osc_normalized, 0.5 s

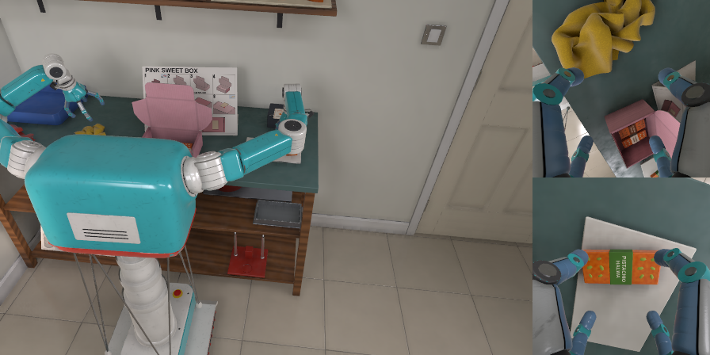R 553 -519 72, 3 -1 -100, -85 53 -4, 93, tips 0 -53 123, 53 0 123, 0 53 123, -53 0 123. L 453 279 213, 31 -16 -94, 85 48 21, 104, tips 0 58 123, 59 0 123, 0 -59 123, -59 0 123. Base. Camera -837 -474 983, 77 3 -63, 6 -100 3

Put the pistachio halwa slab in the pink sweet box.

[0.007, -0.003, -0.266, 0.022, 0.047, -0.003, -0.50, 0.000, 0.000, 0.000, 0.000, 0.000, 0.000, 0.000, 0.000, 0.000, 0.000, 0.000, 0.000, 0.000, 0.000, 0.000, 0.000, 0.000, 0.000, -0.65, 0.000, 0.000, 0.000, 0.000, 0.000, 0.000, 0.000, 0.000, 0.000, 0.000, 0.000, 0.000, 0.000, 0.000, 0.000]
